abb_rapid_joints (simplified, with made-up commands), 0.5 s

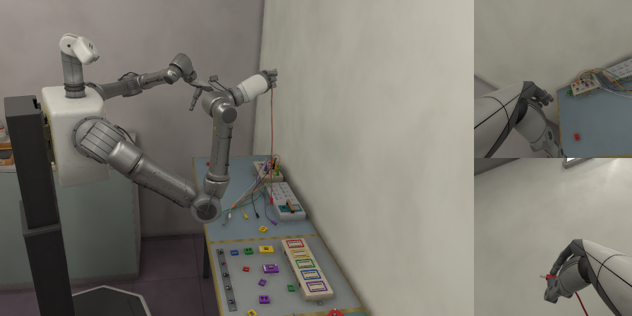R joints 45 21 27 127 -161 69 -124, 653 -276 590, 89 45 -7, 40 -69 60, 0, tips 18 40 122, 20 61 124, 7 49 67, -11 47 59. L joints 62 60 -39 124 59 -97 66, 637 225 334, 0 0 -100, -100 0 0, 104, tips 9 10 133, 25 -112 135, 7 -113 135, -11 -113 131. Torso joints 748. Base. Camera -106 -1364 901, 46 78 -42, 87 -49 5
T_ROB_R: MoveAbsJ [45.4,21.4,26.9,127.4,-161.5,69.0,-124.3], v10, fine, tool0;
T_ROB_R: g_MoveTo 0.0;
T_ROB_R: Set_thumb [18.0,40.2,121.9];
T_ROB_R: Set_index [19.8,61.0,123.7];
T_ROB_R: Set_middle [7.2,48.6,67.2];
T_ROB_R: Set_ring [-11.4,47.1,59.5];
T_ROB_L: MoveAbsJ [62.5,59.8,-39.4,123.9,58.9,-97.0,65.9], v10, fine, tool0;
T_ROB_L: g_MoveTo 103.7;
T_ROB_L: Set_thumb [8.8,9.9,133.1];
T_ROB_L: Set_index [24.9,-112.5,134.8];
T_ROB_L: Set_middle [6.5,-112.6,135.3];
T_ROB_L: Set_ring [-11.3,-113.2,131.3];
Set_torso [748.3];
Set_base [0.0,0.0,0.0];

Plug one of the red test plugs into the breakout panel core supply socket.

T_ROB_R: MoveAbsJ [45.3,21.6,27.1,127.6,-161.3,69.1,-124.3], v600, fine, tool0;
T_ROB_R: Set_thumb [19.1,51.0,118.0];
T_ROB_R: Set_index [21.1,51.5,119.2];
T_ROB_R: Set_middle [7.2,47.8,67.8];
T_ROB_R: Set_ring [-11.4,47.2,59.4];
T_ROB_L: MoveAbsJ [62.6,59.7,-39.4,124.1,58.9,-97.2,66.1], v500, fine, tool0;
Set_base [19.0,132.9,10.3];
